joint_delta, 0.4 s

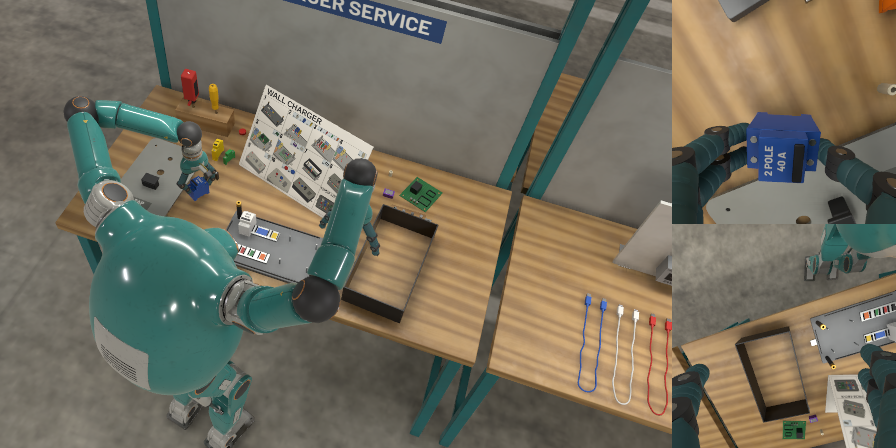R joints 26 147 4 105 -31 95 109, 282 -337 419, 0 0 -100, 0 100 0, 126, tips 0 -75 146, 12 74 147, -12 74 147. L joints 77 80 -72 126 -91 79 -132, 366 260 81, 0 -1 -100, -96 26 0, 51, tips 0 33 145, 12 -35 146, -12 -35 146. Torso joints 478. Base. Camera -547 -723 1737, 52 27 -81, 55 -83 8

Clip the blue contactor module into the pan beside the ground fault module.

R500500500499500500500500 L618454525495596581644485t500455478i500538486m500538486 B500500500
